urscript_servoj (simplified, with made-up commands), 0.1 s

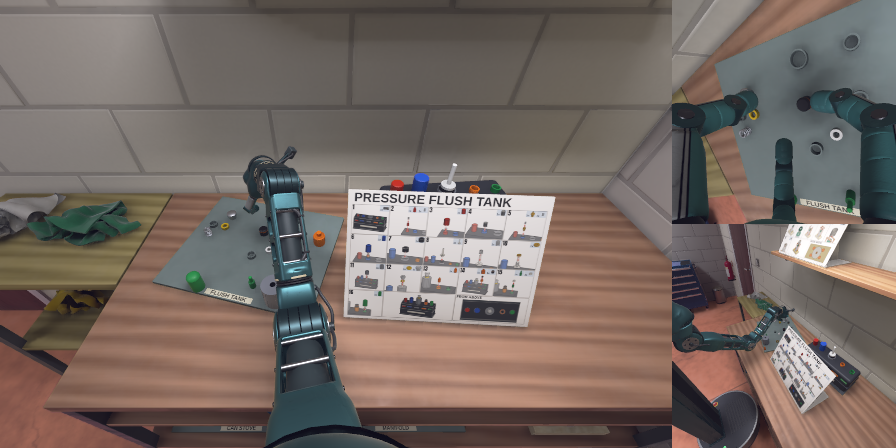R joints -12 45 84 17 -60 166, 721 186 149, 46 24 -85, -76 -39 -52, 55, tips 0 -36 153, 31 18 152, -31 18 152. Torso joints 583. Base. Camera 112 0 651, 71 0 -70, 0 -100 0
servoj([-0.2126, 0.7858, 1.4706, 0.2881, -1.0401, 2.9037])
rq_move(161)
set_thumb([0.000, -0.036, 0.153])
set_index([0.031, 0.018, 0.152])
set_middle([-0.031, 0.018, 0.152])
set_torso([0.583])
set_base([0.000, 0.000, 0.0000])

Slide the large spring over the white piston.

servoj([-0.2960, 0.7811, 1.3859, 0.2740, -0.9440, 2.9079])
rq_move(160)
set_thumb([0.000, -0.035, 0.153])
set_index([0.032, 0.017, 0.152])
set_base([0.000, 0.000, -0.0001])
